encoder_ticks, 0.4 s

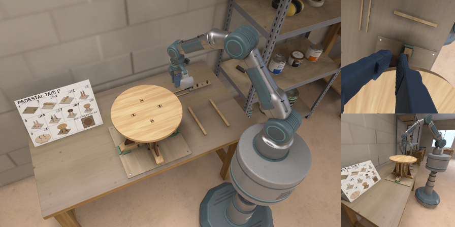R joints -24 38 92 -3 51 -63, 578 231 1078, 0 -4 -100, -100 4 0, 14. Torso joints 315. Base. Camera -401 778 2247, 55 -29 -79, -44 -90 2
1779,2480,3090,2019,2633,1336,14,315,0,0,2048

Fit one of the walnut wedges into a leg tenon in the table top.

1664,2472,3088,2046,2652,1428,10,315,0,0,2048
